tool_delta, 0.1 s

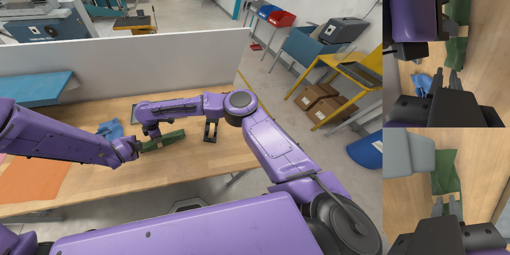R -173 574 330, 0 100 0, -41 0 91, 16. L -252 535 275, -10 82 56, 15 57 -81, 18. Base. Head -10 55. Camera 621, 0 82 57, 100 0 0

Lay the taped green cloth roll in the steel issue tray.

R500500500 L500500500 B500500500
